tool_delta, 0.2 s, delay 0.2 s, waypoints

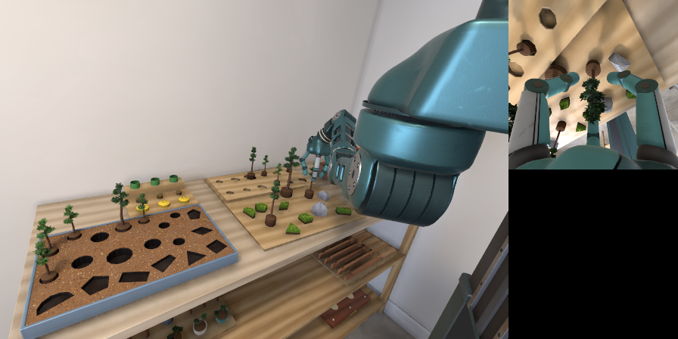R 277 365 909, 0 100 0, 75 0 -66, 51, tips 0 -34 152, 29 17 153, -29 17 152. Base. Camera 477, 4 37 93, 99 -10 0

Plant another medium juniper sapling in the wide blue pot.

R500500531501501500468t500516500i486492500m513492500 B500500500
